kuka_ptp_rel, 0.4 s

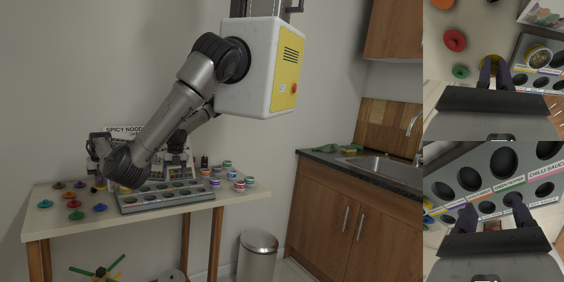R joints 59 18 -107 101 55 -73 135, 357 -11 98, 0 0 -100, -66 -75 0, 68. L joints 24 26 -33 85 34 -83 -3, 527 235 93, 15 -8 -98, -50 -87 0, 14. Torso joints 570. Base. Camera -346 858 537, 50 -83 -24, -84 -53 8

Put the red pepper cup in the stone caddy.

R: PTP_REL {A1 -2.81, A2 10.86, A3 -3.72, A4 14.19, A5 -8.83, A6 -1.30, A7 11.26}
L: PTP_REL {A1 -1.42, A2 -5.80, A3 -4.10, A4 4.27, A5 -5.61, A6 -2.94, A7 7.12}
L: GRIP(8.2)
